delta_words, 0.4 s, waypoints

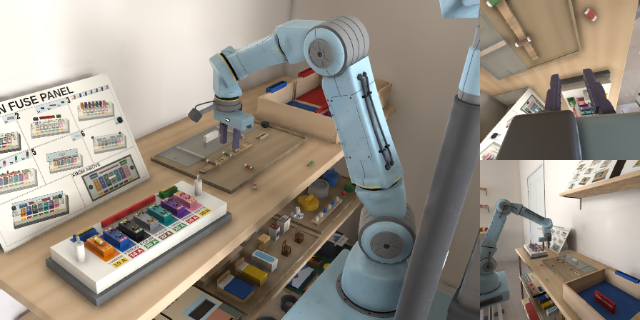R -11 542 1138, -1 100 0, 73 0 -68, 33. Base. Camera 677, 2 47 88, 100 -5 0

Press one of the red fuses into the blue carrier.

R right 50 down 8 away 73 cw 1 B500500500
